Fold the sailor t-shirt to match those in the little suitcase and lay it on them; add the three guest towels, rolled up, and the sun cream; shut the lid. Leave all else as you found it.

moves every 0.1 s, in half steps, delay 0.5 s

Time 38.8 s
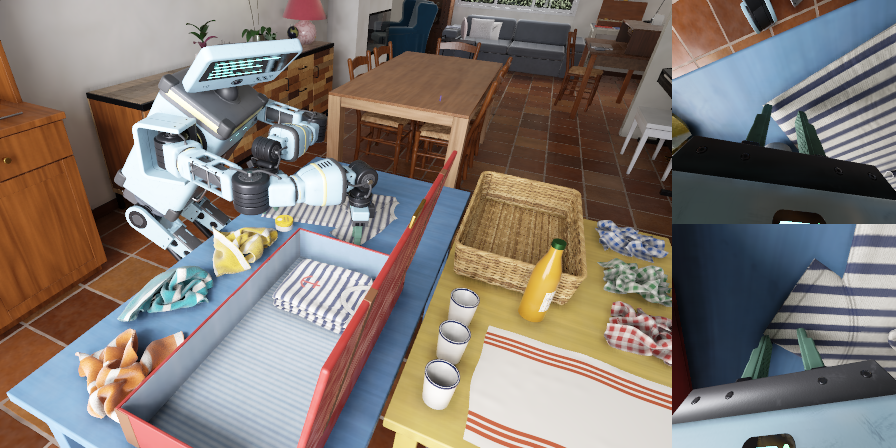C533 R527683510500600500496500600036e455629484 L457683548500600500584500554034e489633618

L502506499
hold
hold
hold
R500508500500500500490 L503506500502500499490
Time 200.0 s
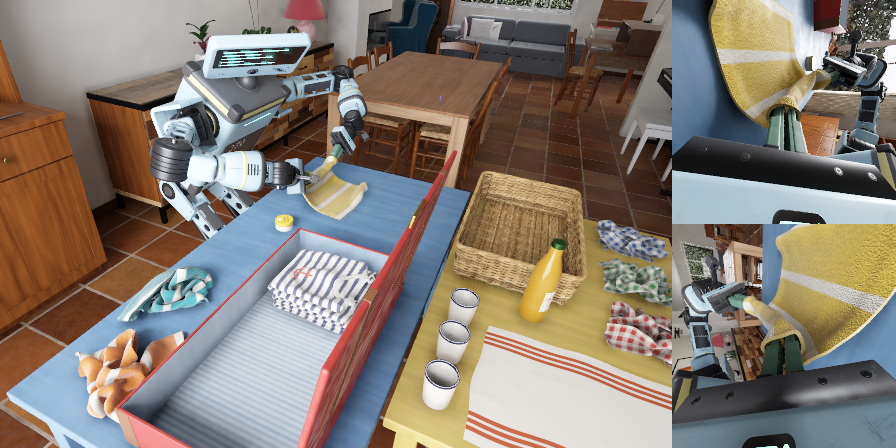C533 R488665575539547579511583446005e403615496 L508666615461547420450417476004e516616731

R458548521488500507500 L458548521511498495500
R450552524488502507500 L453552524512500493500
R457548519488502507500 L459548522512500493500
R465542513488500507500 L467542519512500493500
R474534509489500505500 L476534515511500495500
R485520503 L486520508
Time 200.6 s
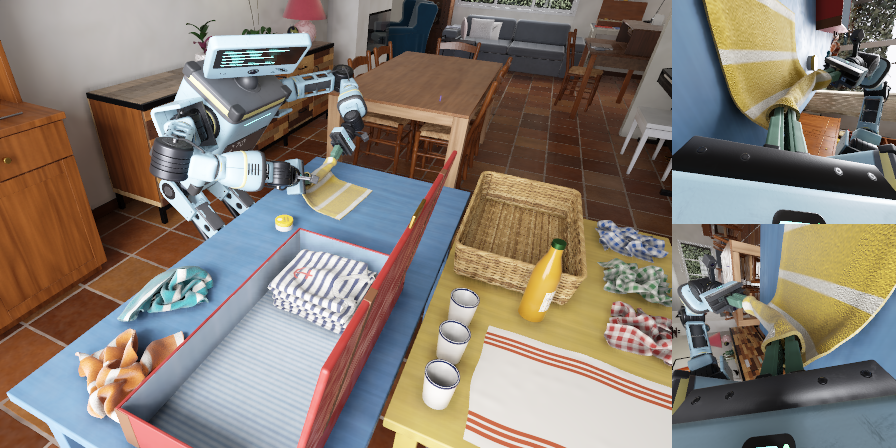C533 R487667575538549579511582444005e403614497 L506668616462548421449418474004e516615731

R494508502
hold
hold
hold
hold
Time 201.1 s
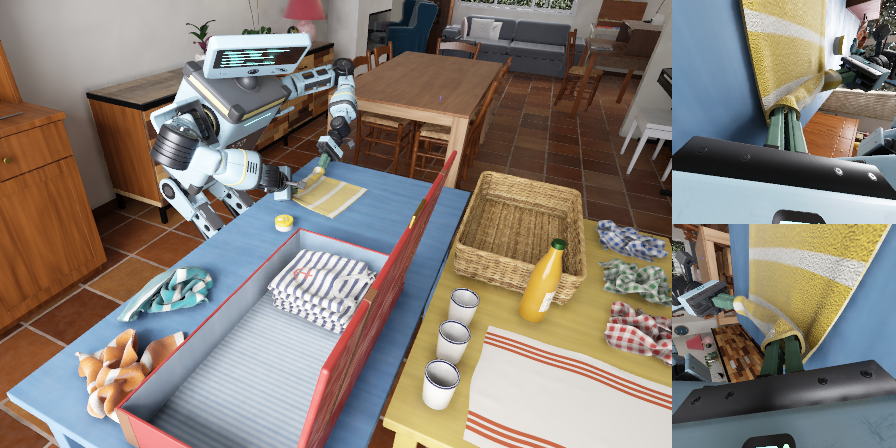C533 R476679580536558573506576436005e406607499 L496680621465558427445424466004e517608727

hold
hold
hold
R500500497500500500510
R500500497500500500507
R500500500
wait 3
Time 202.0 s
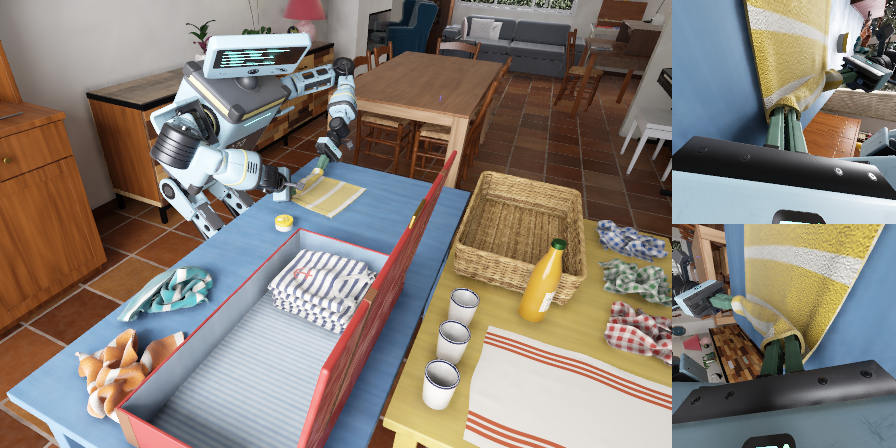C533 R475680581536559572506576435005e406607499 L495681621465558427445424466004e517608727

R498498497
R495492489
R489484478
R486476471
R482472466
R482468461
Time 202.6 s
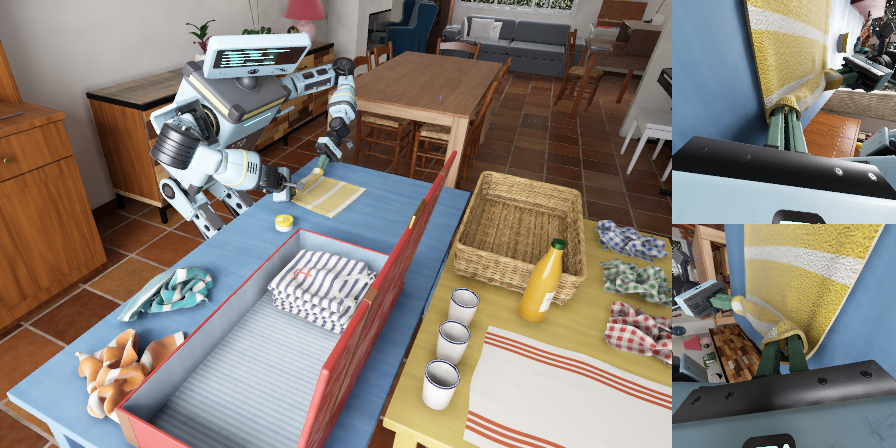C533 R475680581536559572506576435012e406607499 L495681621465559427445424466004e517608727

R480470463
R488480477
hold
hold
hold
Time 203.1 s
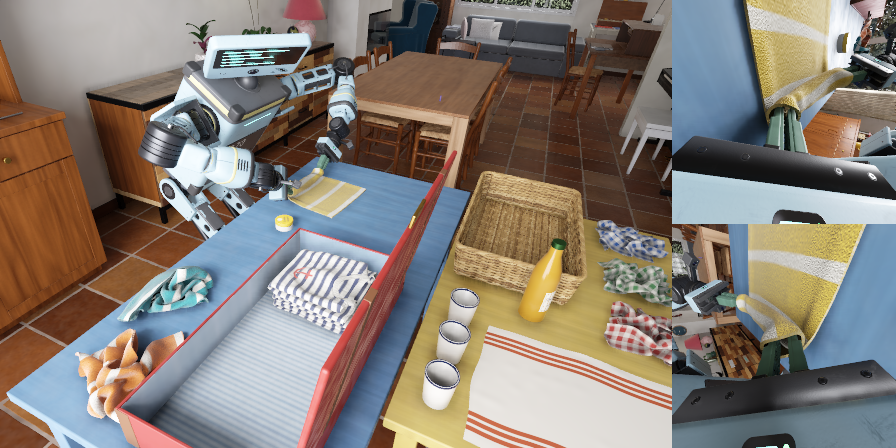C533 R472675574536559572506576435012e397605497 L495681621465558427445424466004e517608727

hold
L500500500500500500510
L501500502500500500508
hold
L500502500
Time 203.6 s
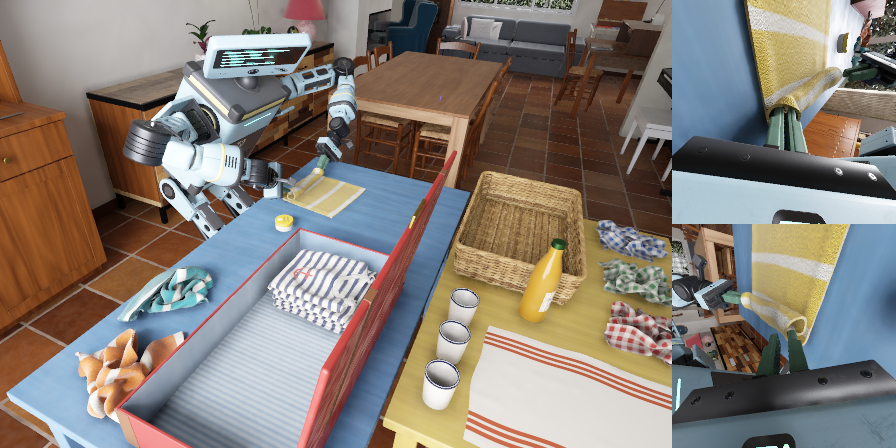C533 R470671569536559572506576435012e389605497 L495681621465559427445424466004e517608727

hold
hold
L502496503
L507490512
L512482523
L514476529
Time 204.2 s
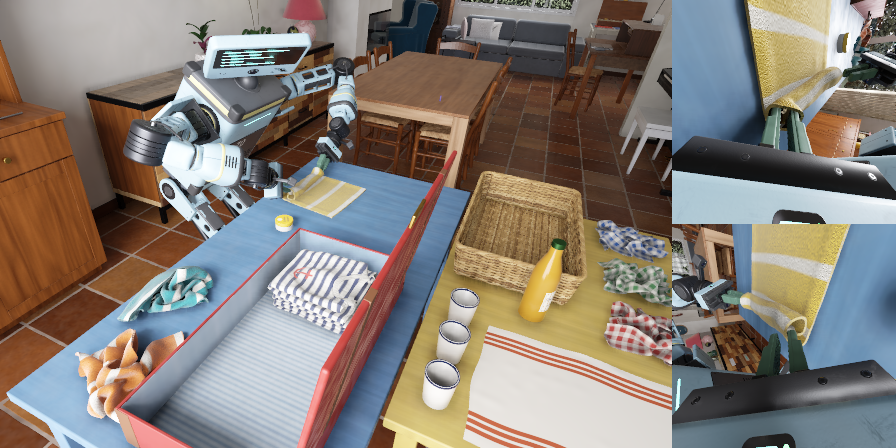C533 R470671569536559572506576435012e389605497 L495681621465558427445424466011e517608727

L518472534
L519468540
L519470536
L510484520
hold
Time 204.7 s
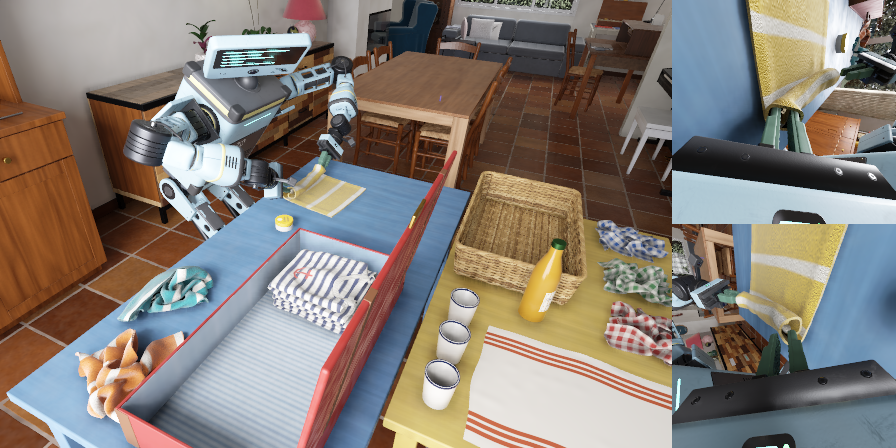C533 R470671569536559572506576435012e389605497 L497678625465558427445424466012e515607731

hold
hold
hold
L501518502502500499509
L502536503
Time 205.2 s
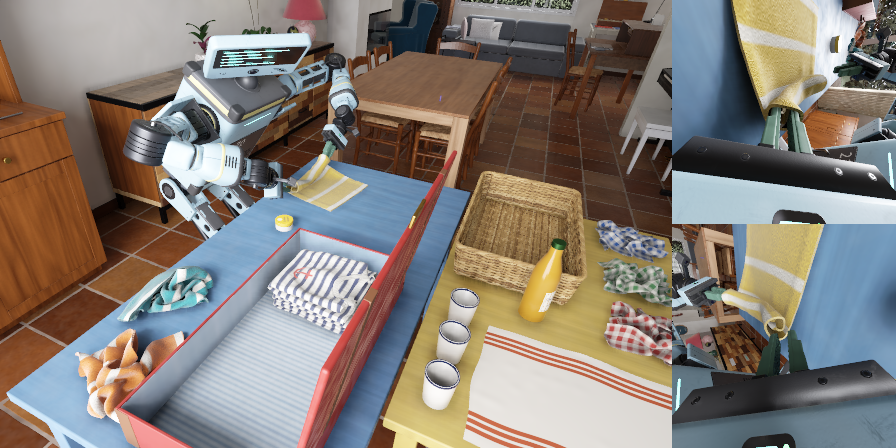C533 R470671569536559572506576435012e389605497 L501672633465558427445424466012e507606741

L504540505e507528500
L504532505e504532505
L501518504
L500506500
hold
hold
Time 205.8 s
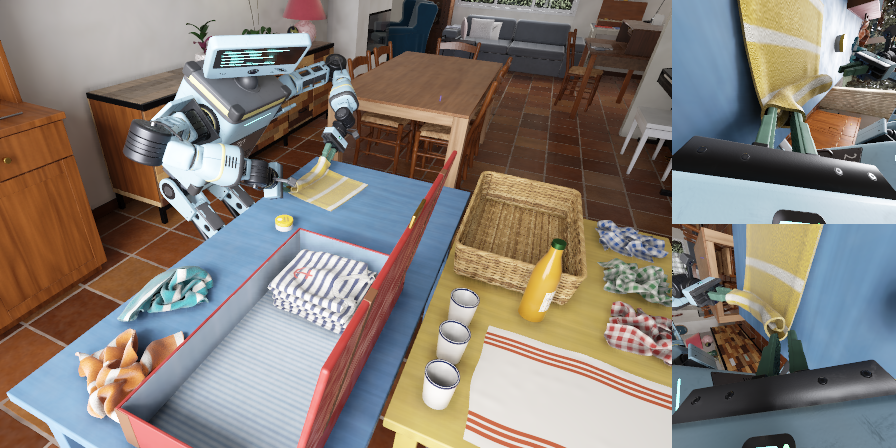C533 R470671569536559572506576435012e389604497 L501677633465559427445424465020e509610740

hold
L500500500498500501490
L501498502
L503496508
L506490515
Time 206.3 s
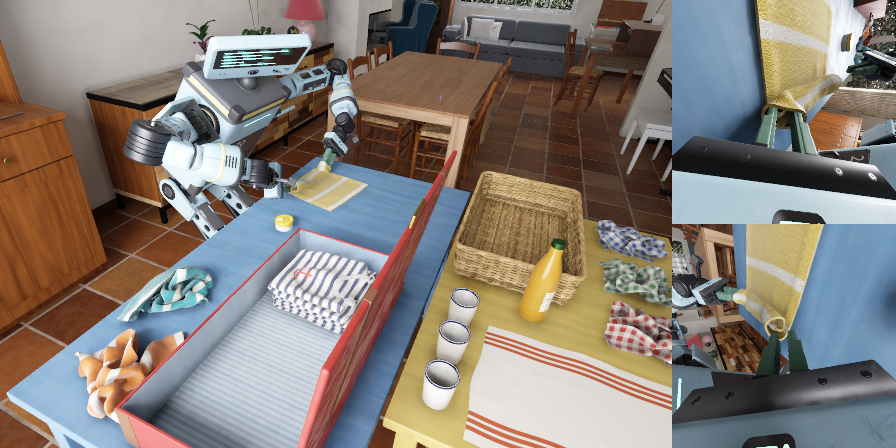C533 R470671569536559572506576435012e389604497 L501680634465559427445424465020e509612741

L511486522
L514484527
L518482534
L517480537
L510486525
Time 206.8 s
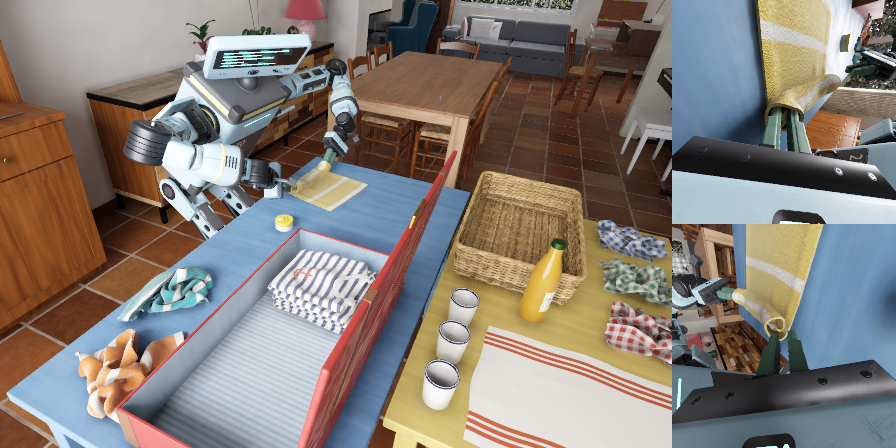C533 R470671569536559572506576435012e389604497 L502680635465558427445424466010e508613742

L503496508
hold
hold
hold
R498488494492484489500 L505484496499520481500
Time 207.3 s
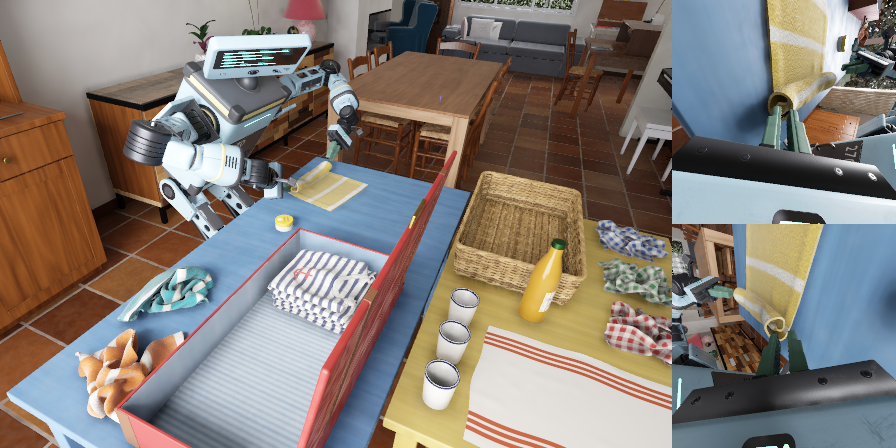C533 R470671569536559572506576435012e389605497 L506675643465558427445424466010e501615750

R495476486485470476500e482520496 L511470495498542460500e516492481
R494470482484464472500e477532492 L514466492496552454500e519500479
R494472482486464473500e482534493 L512468493494552455500e521504477
R495472484484464472500e488530494 L514466492494554455500e522500472
R497474485484464472500e492526496 L512466493497554458500e525492470
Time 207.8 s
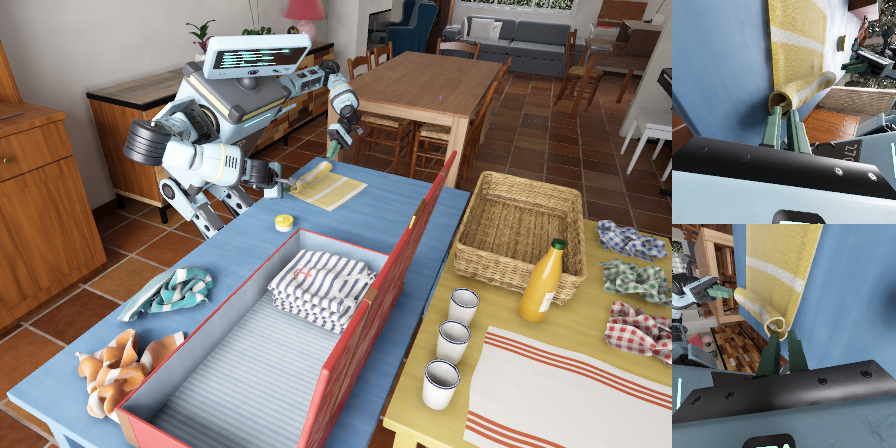C533 R470671569535559573508575435012e389604497 L506674643464559427443424467010e500615751

R497476485486464473500e498518497 L510470490496554461500e526482464
R497478485486464473500 L511476487493556460500e523472461
R495484486486464473500 L510484483494556462500e524472458
R496490488487464472500e503510498 L507490480496558464500
R496492488487464472500e506514498 L508494477495558466500
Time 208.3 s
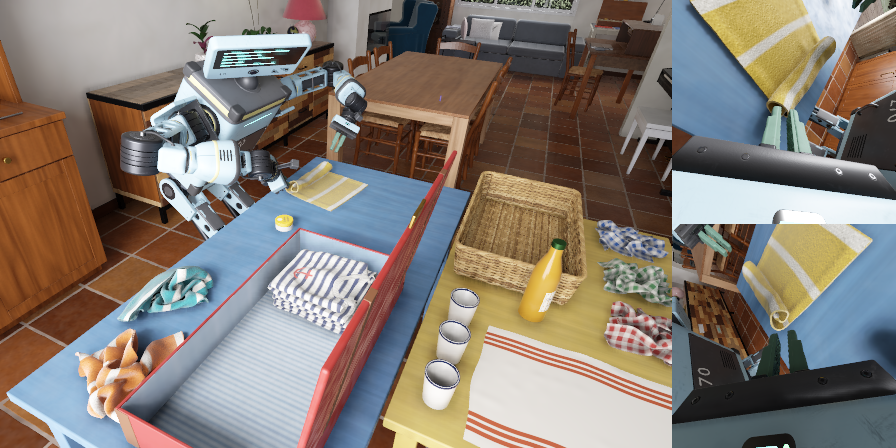C533 R468663565527562573548557434012e385611496 L509665641461573444410457507010e506614745

R498492487487464472500e507502500 L508494477495560466500
R496492488487464475500e510496500 L507492480495560466500
R496492488487462475500 L507492480496560468500
R496492488487462472500 L508494477498560470500
R498492487488462474500 L508496477498562470500
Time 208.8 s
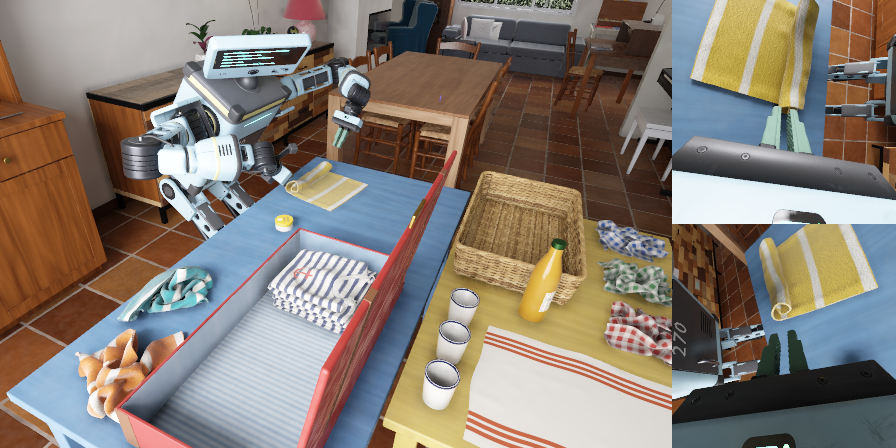C533 R467658560518567572583529452012e385615495 L512660636464586463421494561010e514607732

R498492487488462474500 L506494478499564471500
R496492488488462474500 L506492478498562474500
R496492488487462475500 L507494480498562474500e505482459
R496492488488462477500e508490501 L507494480500564473500
R496490488490462475500 L506492478503564473500
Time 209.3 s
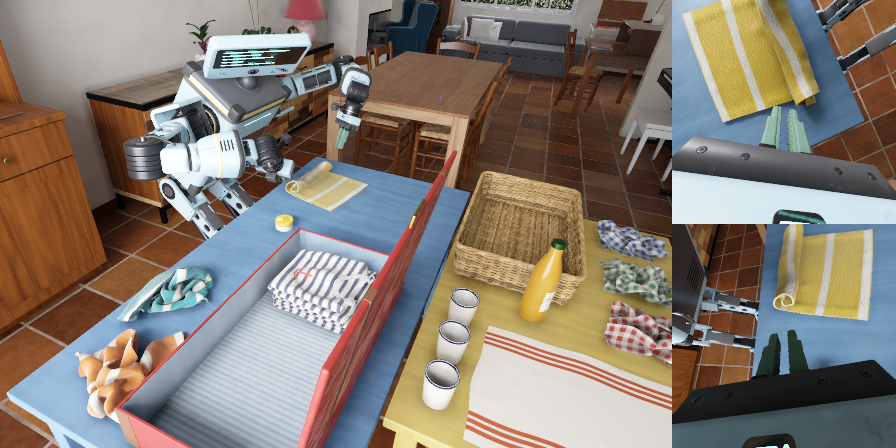C533 R466656557511572569598504479012e387615495 L514658631473593477463512592010e518603721

R496490488490460475500 L508492477503564473500
R498492487488460477500 L508494477504564475500
R498494487488460477500 L507494480505564476500
R496492488489460478500 L506498478505564476500e499488468
R496492488489460478500 L503504478507564475500e499490468
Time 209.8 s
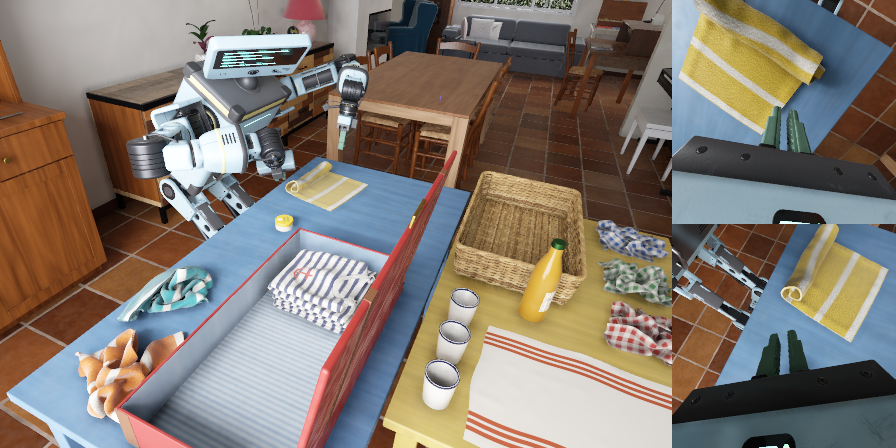C533 R465653553505578562596478520012e390613495 L516656625489599489531513594010e521598707

R497494490489460478500 L502504476507564475500e499492468
R497496490489458478500 L502504476510564476500e499490471
R499496491487458479500 L503504478511564475500e497490472
R499498491489458481500e508492501 L502506479511562475500e498496474
R497498492489458481500e507492502 L502506479511562475500e498494477
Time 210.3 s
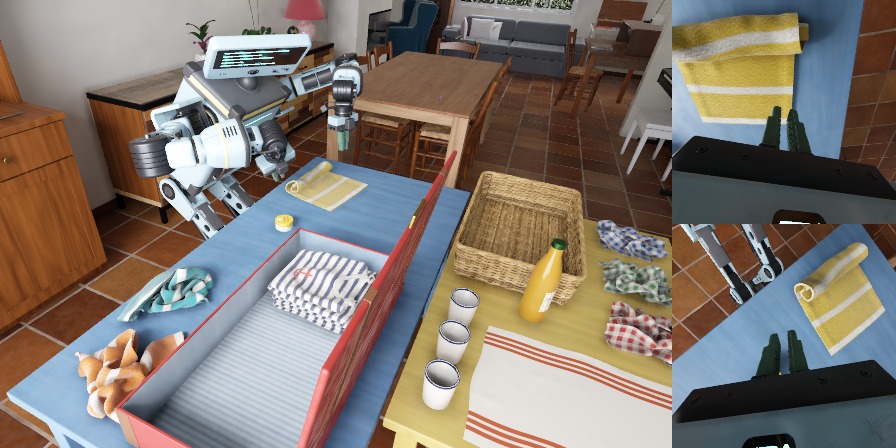C533 R464651550500583555577465553012e392613495 L518655619506600495577499564010e521597699

R497498492489458481500e506494501 L503504478513562473500e495490476
R497498492490458483500e507496502 L502504476514562472500e495490476
R499498491490458483500 L502506476514560472500e496492481
R499498491488458484500 L503504478516560471500
R499498491487456485500 L502504479518560470500
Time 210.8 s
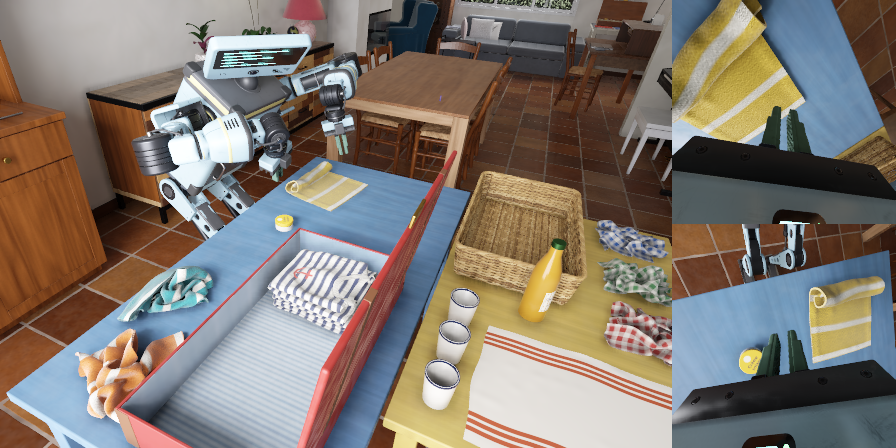C533 R464650548498589545542460581012e394611496 L519656613527596494596474508010e521595691

R499498491488456487500 L502504479519558469500
R497498492489456485500 L503504478518556467500
R497498492488456487500 L502506479520556466500e491486481
R497498492487456489500 L500508483520554463500e493488483
R499498491487456489500 L499510486522552462500e503510488
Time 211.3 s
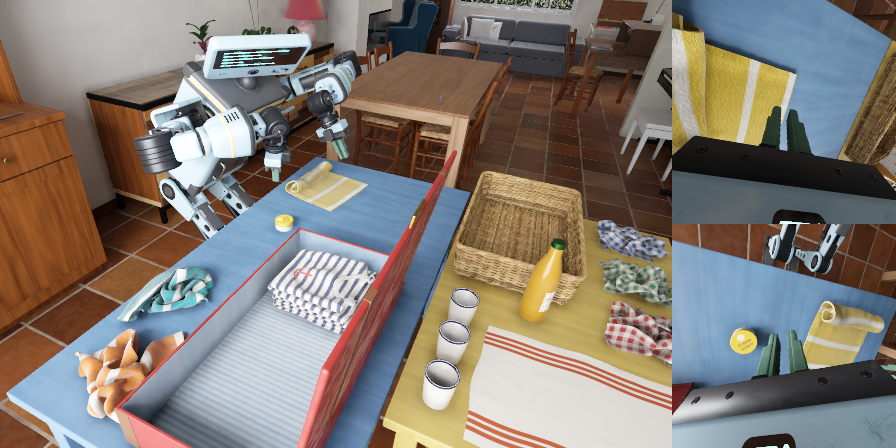C533 R463650545497594534500466594012e395610496 L520658607546588487574454451010e520592685

R499498491487456489500 L501510487521552460500e505518489
R500498493489456491500 L502512486521550457500
R499498491487456492500e504490502 L499510486521548455500e499506481
R496498491485456493500 L498510484523544453500e503518478
R497496492485454493500 L499510486522542452500e506524481
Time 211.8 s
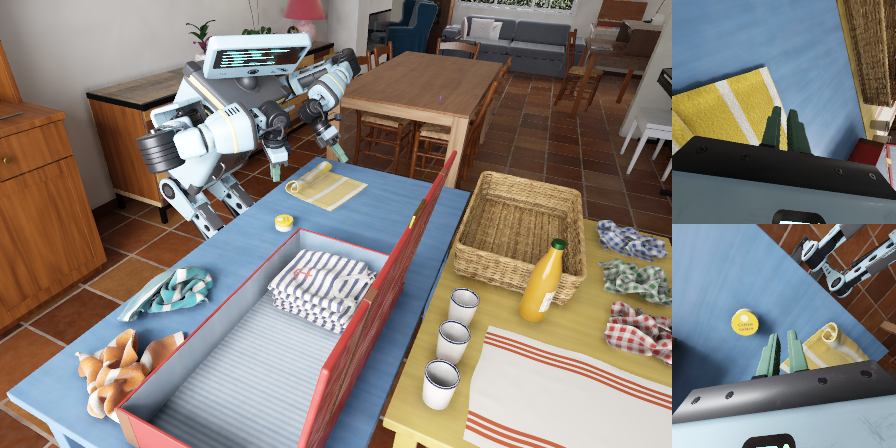C533 R462649543497598521457479588012e397609496 L520659601562574473520452415010e518590680

R500498493486454495500 L502510486522538449500e505526476
R500498493488458497500 L501510487521534450500e502522476
R499500496492474499500 L499506491512520469500e501514484
Le502508496
L500498500499500498500
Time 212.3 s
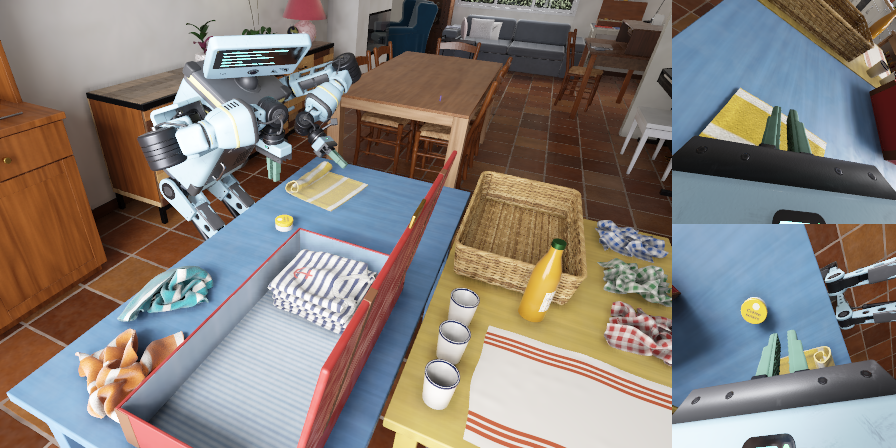C533 R462648541499600506420496560012e399608497 L520663597573550454459479411010e519595675

R500500500
hold
B499500500
B491500500
B478500500
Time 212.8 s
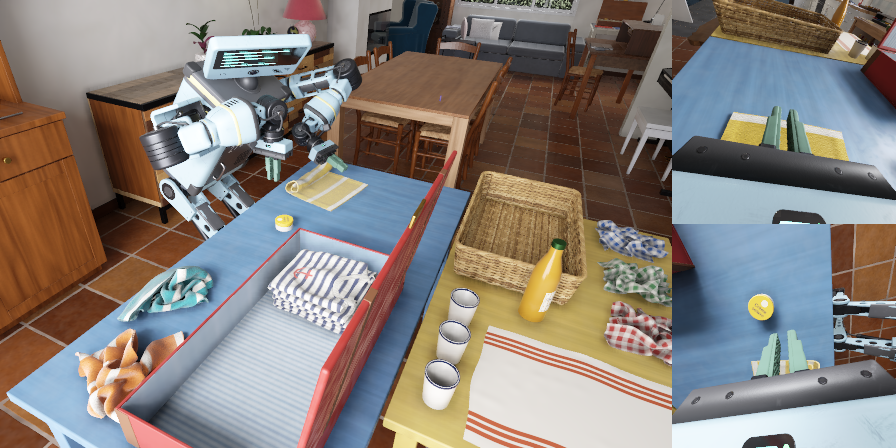C533 R462648540500600499410500543012e400607497 L520664595576538447443500418010e520598671

B463500501
R492496503 B451500501
B444500501
B443500500
B448500500
B456500500
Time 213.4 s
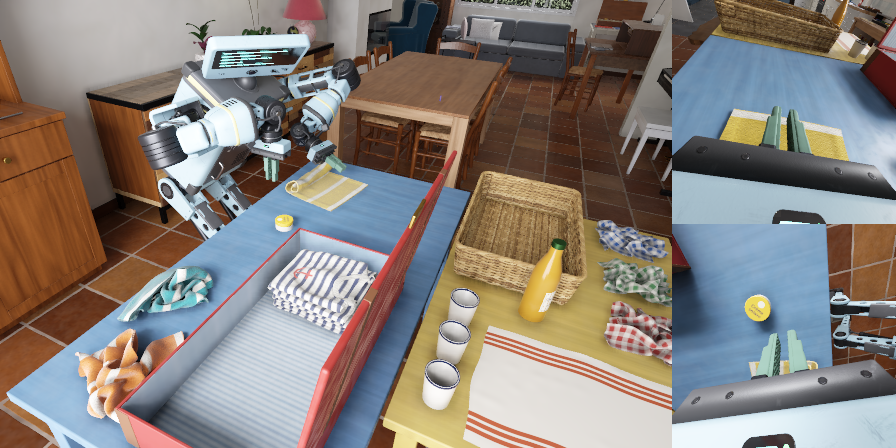C533 R457649542499600500410500543012e392607501 L516664598576538447443500418010e512598675

B468500501
B484500501
hold
hold
L503502498
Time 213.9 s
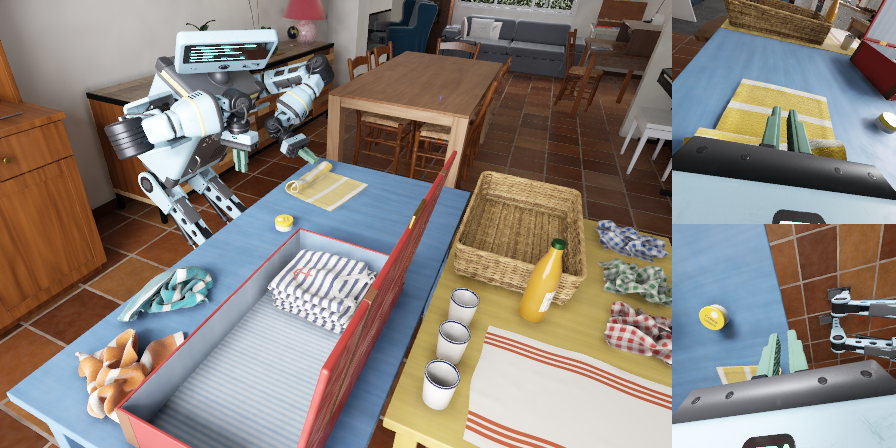C533 R430648555500600499410500543012e366607514 L489664611576537447443500418010e486598688

hold
hold
hold
hold
hold
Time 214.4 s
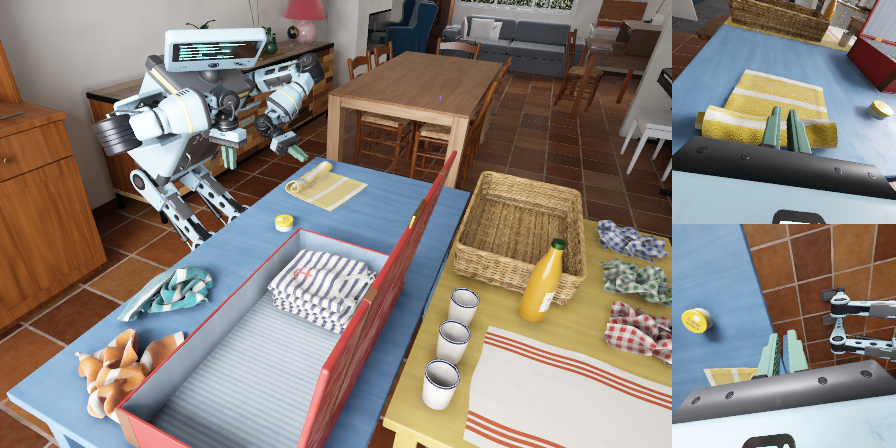C533 R425649558500600500410500543012e363607515 L484664614576538447443500418010e482598690

L500504500500500500540
L503522498502500503540
L505542494505502506540
L505548494504502505540
L503546498501500502540
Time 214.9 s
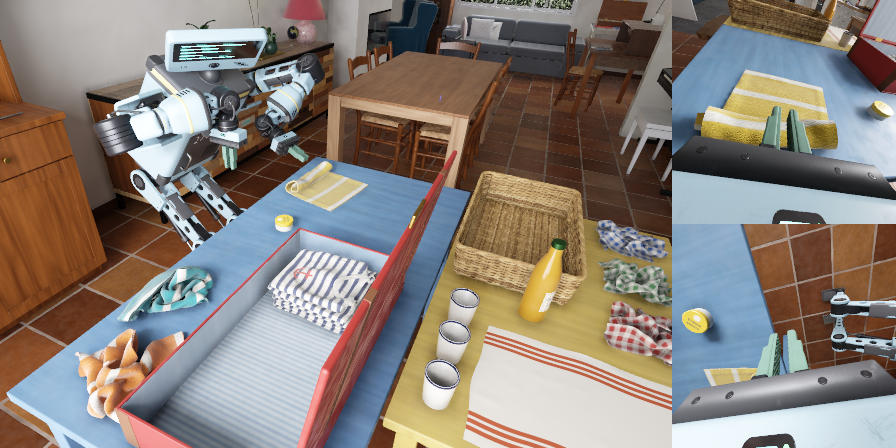C533 R425648558500600500410500543012e363607515 L484664614576537447443500418010e482598690

L502538499500500500527
L502530499
L503522498
L506514495
L515508489
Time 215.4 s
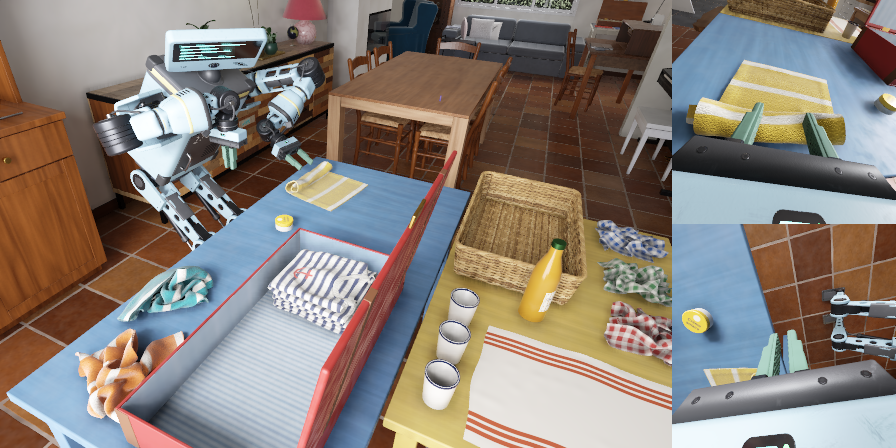C533 R425648558500600500410500543012e363607515 L484671613575541448442500418063e483603689

L523504483
L526502481e498494497
L527500480
L527500480
L527500480e505516506
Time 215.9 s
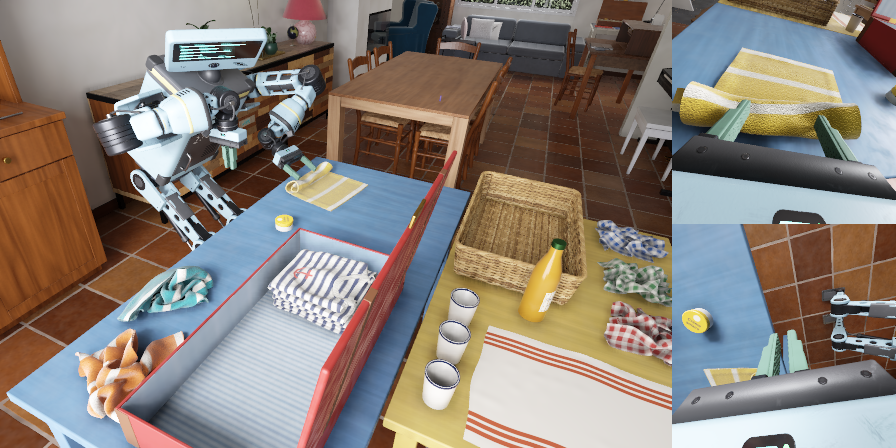C533 R425648558500600500410500543012e363607515 L486679612575541448442500418090e484609687

L527500480e508528514
L529500482
L529502482
L527506480
L526508478
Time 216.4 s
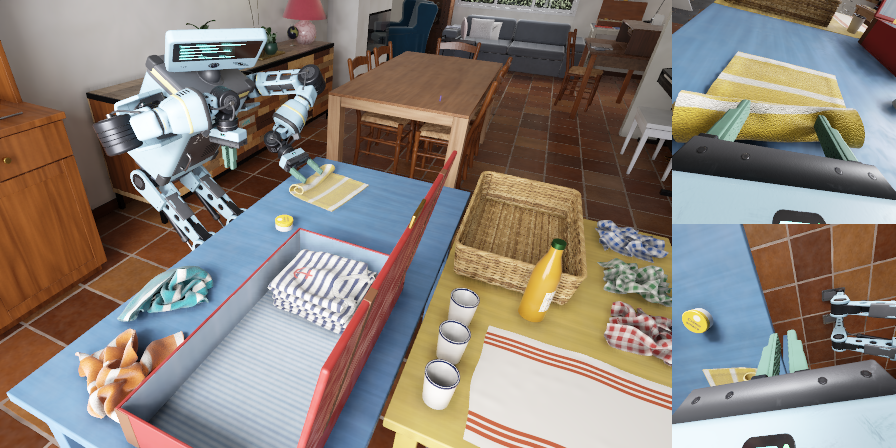C533 R425648558500600500410500543012e363607515 L492679607575541448442500418090e484608686

L526506478
L529506479
L527506480
L526506481
L524506485
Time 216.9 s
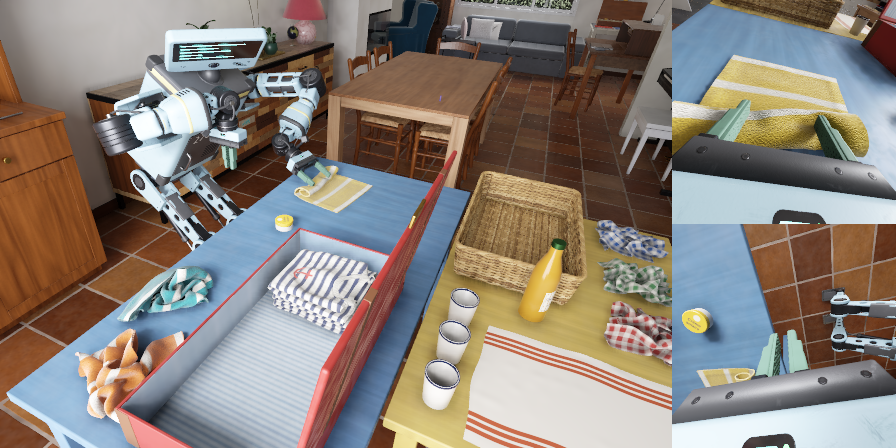C533 R425648558500600500410500543012e363607515 L500680602575541448443500418090e485612688

L516504491
hold
hold
hold
R505500496500500500540 L500492500500500500494
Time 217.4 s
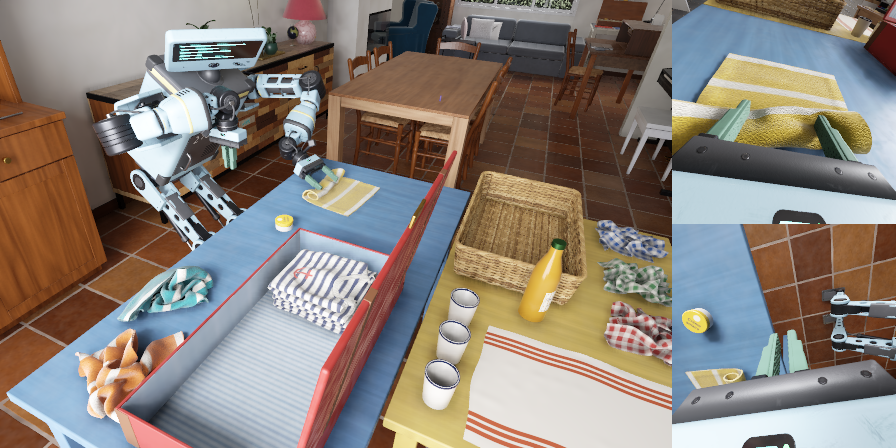C533 R425648558500600500410500543012e363607515 L508681596575541447442500418090e485615685

R511500495500500500540 L500480500
R518500494500500500540 L502470503
R522500493500500500540 L502462506e496466508
R527500493500500500539 L503454508
R528500494 L504458509
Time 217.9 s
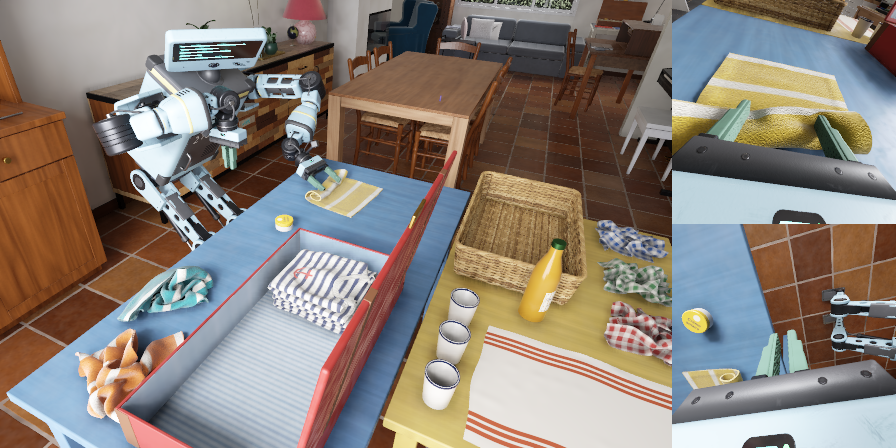C533 R425648558500600500410500543012e363607515 L509681596575541447442500418090e485615685

R518500497 L505476506
R506500498 L501490502
hold
L500500500
hold
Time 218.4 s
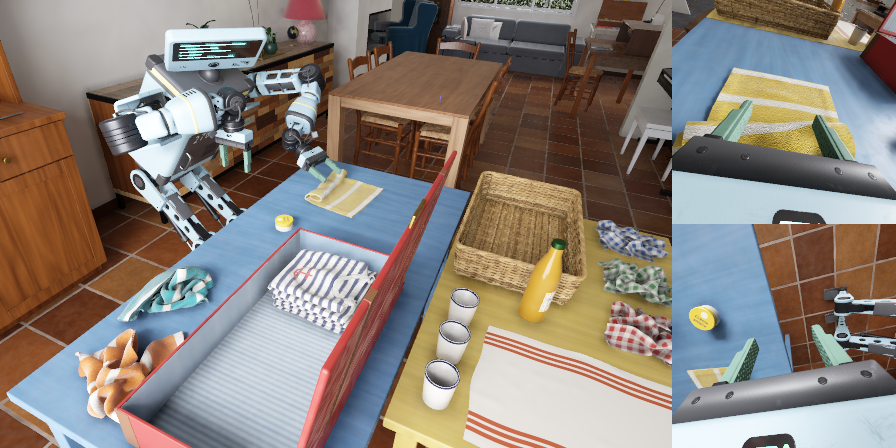C533 R430648556500600500410500543082e366607516 L510671597575540447442500418084e484608688

hold
hold
R502500499 L503502500
hold
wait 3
L499498496
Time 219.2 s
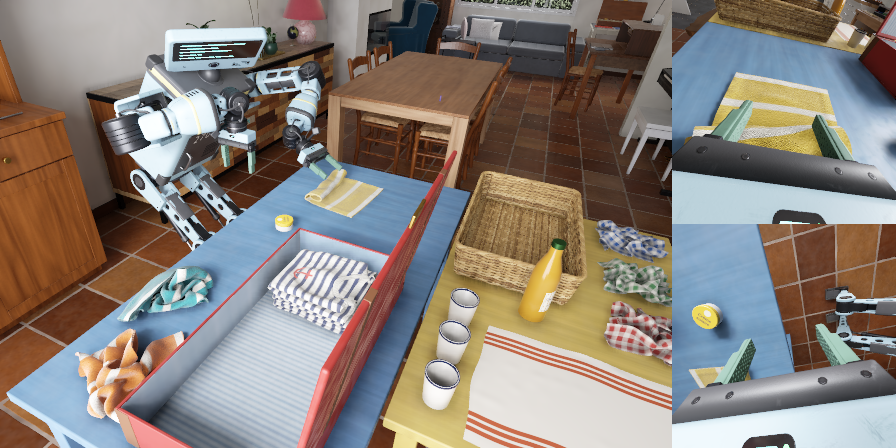C533 R432648556500600500410500543085e368607516 L510669597575541447442500418084e484606690

L500498490498504501500
L498498484497508502500
L497496480495512504500
L497494472494516505500e507516512
L498492467494518505500e508520514
L498488464494520505500e507518512
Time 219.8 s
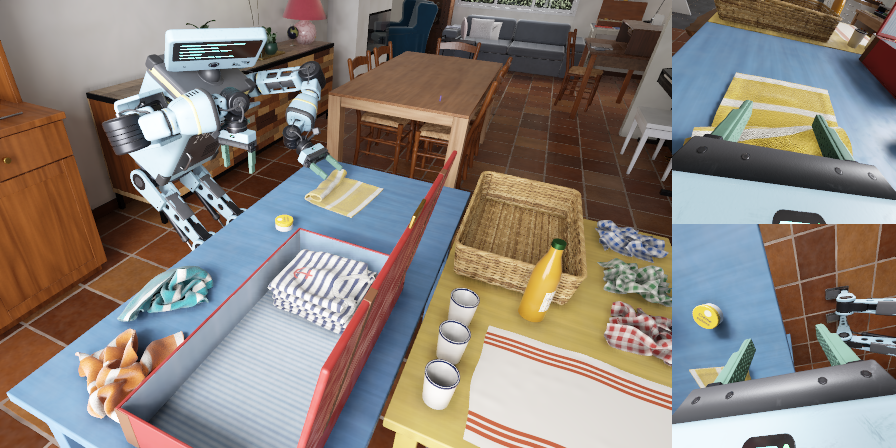C533 R432648556500600500410500543085e368607516 L510669597574541447442500419084e484606689

L498484464491524504500e507516517
L498482464490528503500e510518520
L498478467488530501500e508524524
L500476470490530500500e509530526
L503470473490532497500
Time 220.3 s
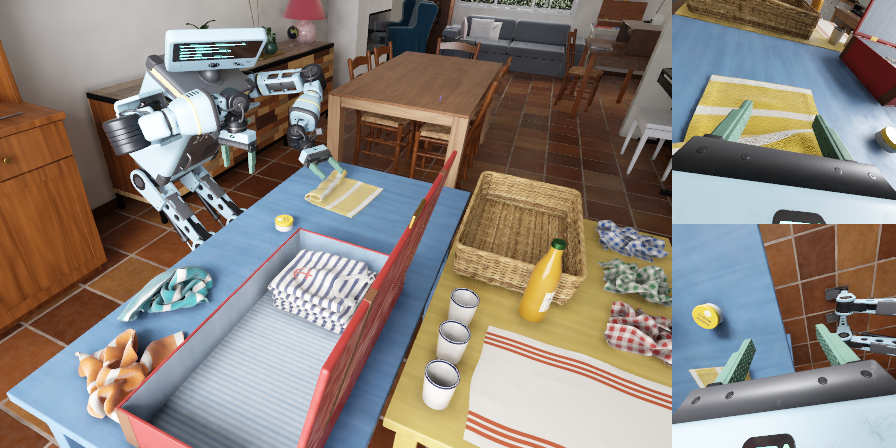C533 R432648556500600500410500543085e368607516 L510668590565540435432493427084e486609691

L503476480489534495500
L503472488490534493500
L506478498491534491500
L508478507492534489500
L510484517493534488500
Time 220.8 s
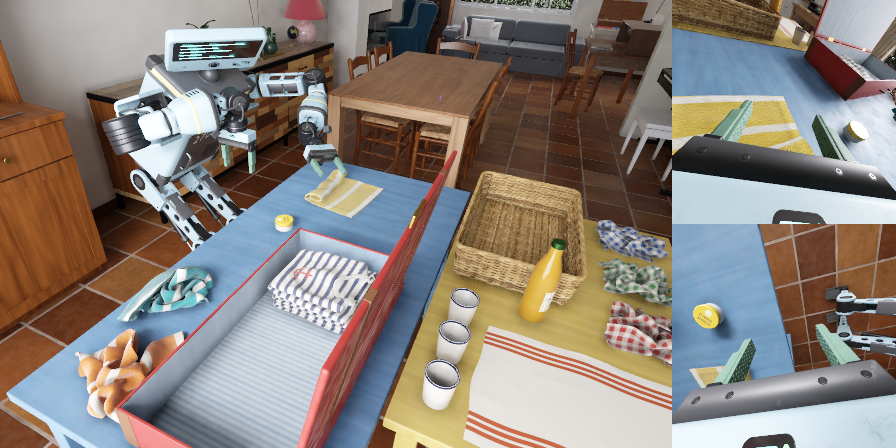C533 R432648556500600500410500543085e368607516 L510661580542534416414487451084e488615698

L512490526495532486500
L513496535497532485500
L513502542499532486500
L515508551501530484500
L514514557504528485500
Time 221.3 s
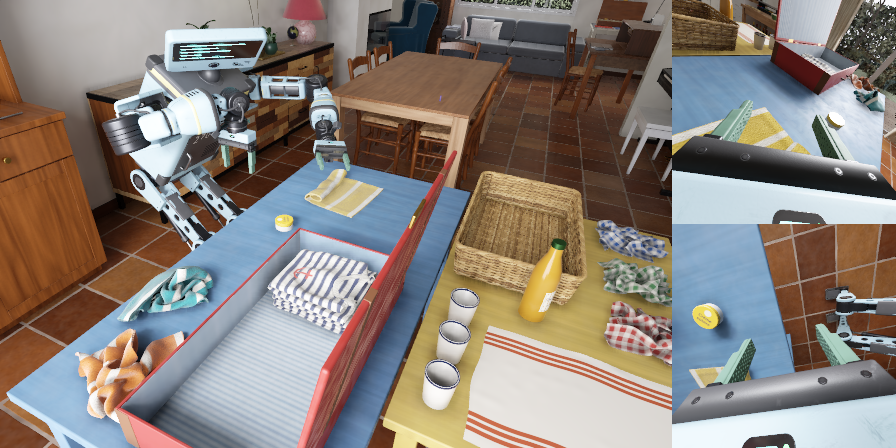C533 R432648556500600500410500543085e368607516 L512655580515524404402493482084e489623706

L513520562505528486500
L514522567505526486500e497526527
L513526569506524488500e496528528
L512530571507522490500e496520525
L511528569509520491500e495516524
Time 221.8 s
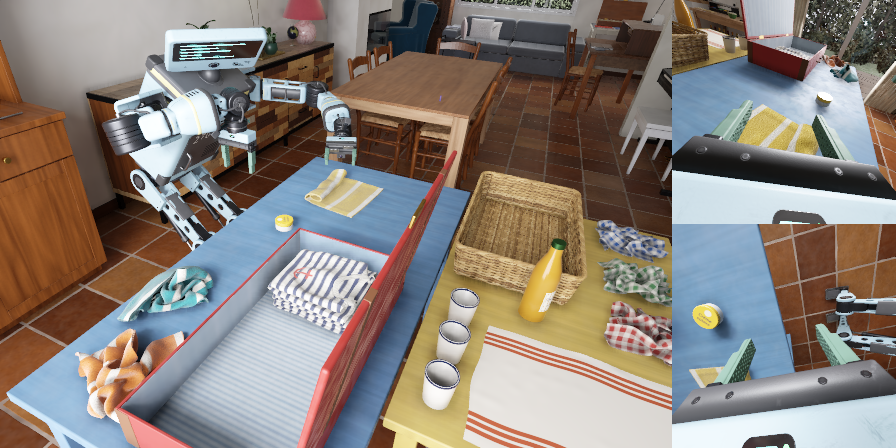C533 R432648556500600500410500543085e368607516 L516657593491524403401507511084e489630714

L508528569508520494500e495514521
L507528564508518494500e496512518
L505524558506514495500e496512518
L505520551506512495500e496510515
L503520545506510498500e495508514
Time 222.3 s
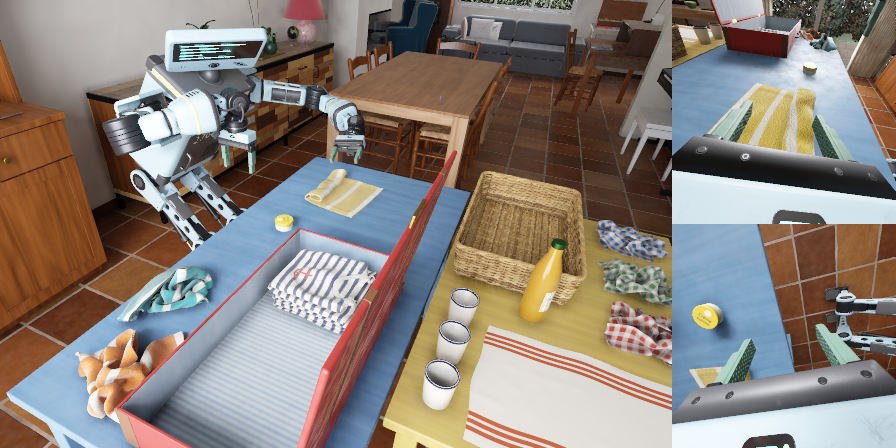C533 R432648556500600500410500543085e368607516 L519663610474531408406515531084e488635721

L503514538504508499500e497506510
L501510529504506499500e499504506
L500506517
L500504507502502499500
hold
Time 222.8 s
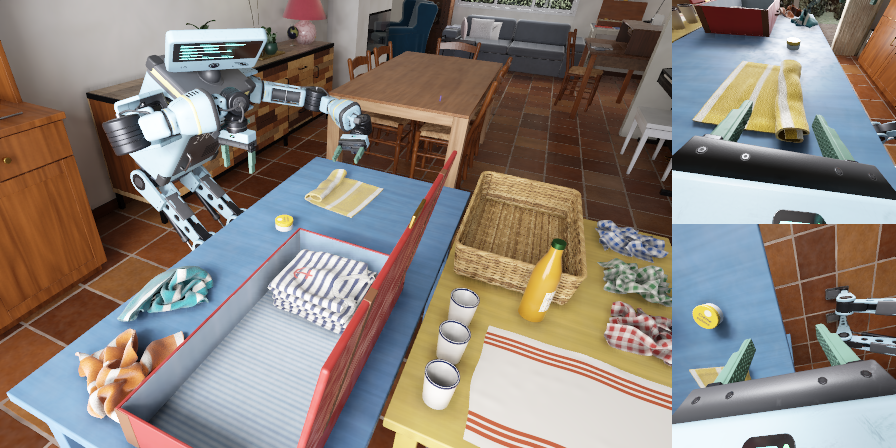C533 R432648556500600500410500543085e368607516 L520670627463539416413516546084e486639727

hold
hold
hold
hold
hold
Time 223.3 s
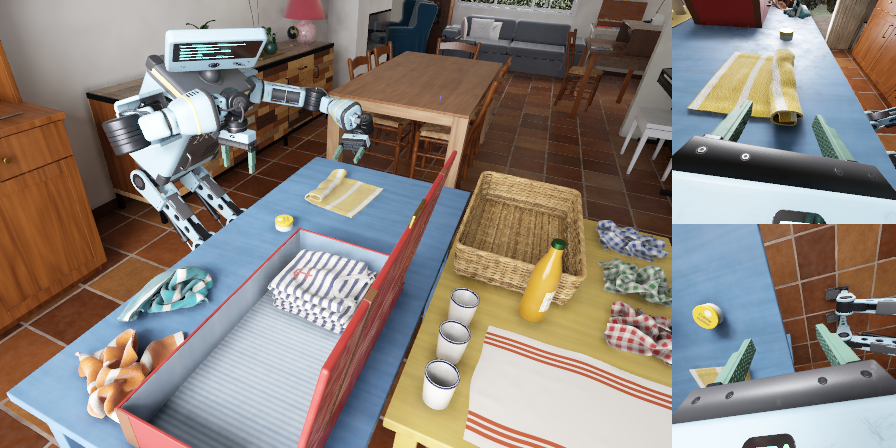C533 R432648556500600500410500543085e368607516 L520672632460541418414516549084e486640728

L499498498
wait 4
R506500501500500497500
R517502500500500493500
R529504499500502490500
R540506498501502484500
R551504495500502480500
R562504494500502476500
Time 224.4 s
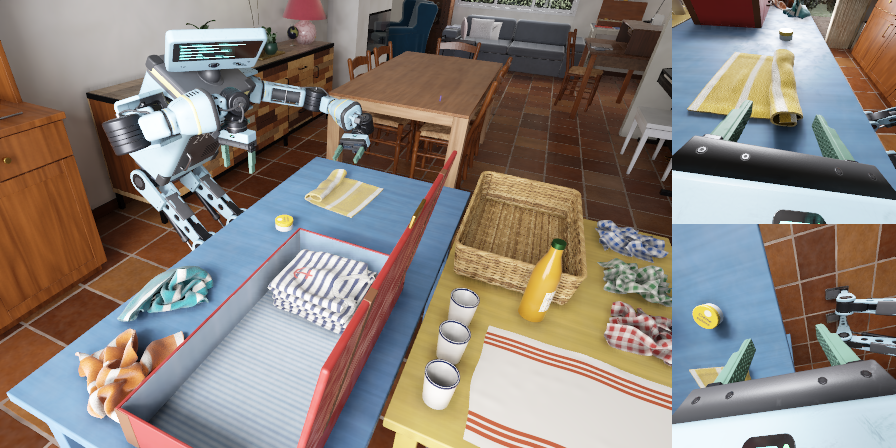C533 R432648556500600500410500543085e368607516 L520671631460541418414516549084e486639728

R574502493500502470500
R586500492500500466500
R593494489499500461500
R599490487498498457500
R604484486496496454500
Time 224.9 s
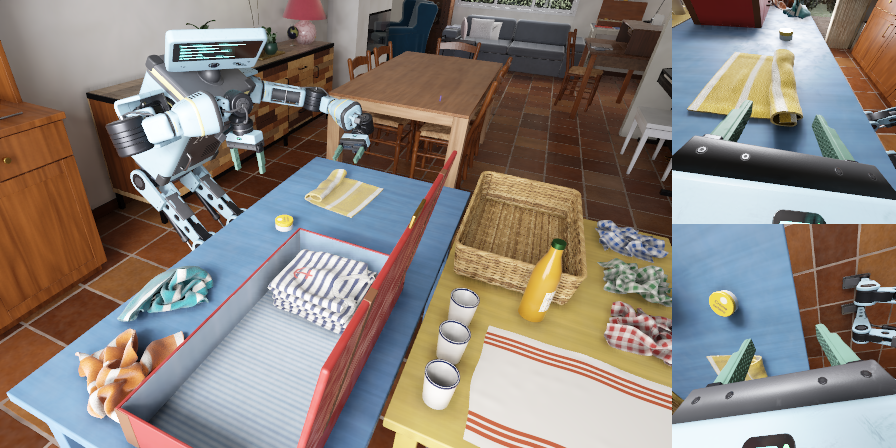C533 R443649555514599500411513545085e370608517 L520671631460541418414516549084e486639728

R607476487495496452500
R608470488493494450500
R606466489491490447500
R600460491490488445500
R592456494487486445500
